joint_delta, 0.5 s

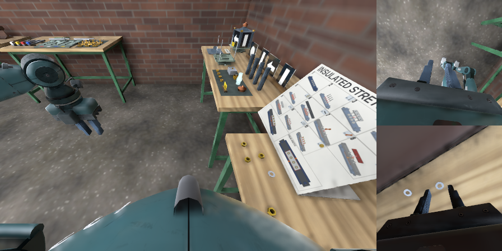R joints 74 100 -100 35 -67 78 -143, 115 -816 42, 0 0 -100, -97 26 0, 43. L joints 97 72 -92 114 94 -93 46, 400 330 127, 1 0 -100, 5 -100 0, 30. Torso joints 375. Base. Head 0 46. Camera 110 0 454, 70 0 -72, 0 -100 0

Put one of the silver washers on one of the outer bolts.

R501497456505535472497500 B500500500
